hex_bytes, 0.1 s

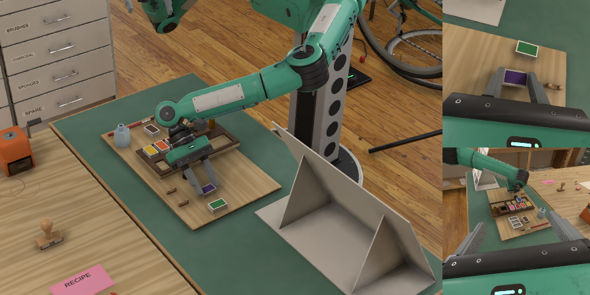R -208 900 1882, 24 31 -92, -93 -20 -31, 110. L -35 1140 1354, 46 68 -57, -78 0 -63, 41. Camera 1975, 0 60 80, 100 0 0

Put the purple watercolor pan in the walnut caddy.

8008008018008008000008308037CB7ED800815B5A
